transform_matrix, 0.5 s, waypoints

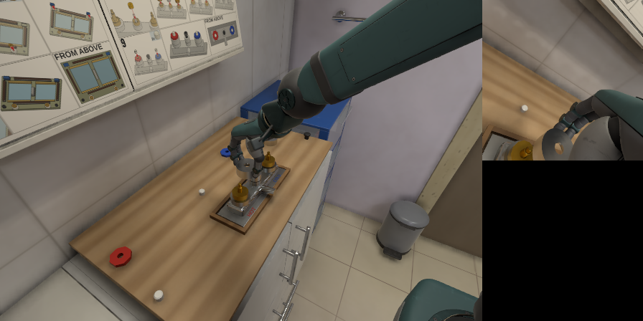R 494 -152 202, 2 -1 -100, 93 -36 2, 43, tips 16 17 124, 24 75 126, 6 75 125. Base. Camera 268 228 553, 43 -67 -61, -85 -52 -2
matrix: 0.362 0.932 0.023 0.494 0.932 -0.362 -0.007 -0.152 0.002 0.024 -1.000 0.202; gripper: 0.043; thumb: 0.016 0.017 0.124; index: 0.024 0.075 0.126; middle: 0.006 0.075 0.125
base: 0.000 0.000 0.000

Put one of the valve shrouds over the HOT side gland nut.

matrix: 0.326 0.945 0.022 0.506 0.945 -0.326 -0.006 -0.139 0.002 0.023 -1.000 0.152; gripper: 0.028; thumb: 0.016 0.033 0.121; index: 0.023 0.067 0.124; middle: 0.006 0.067 0.123
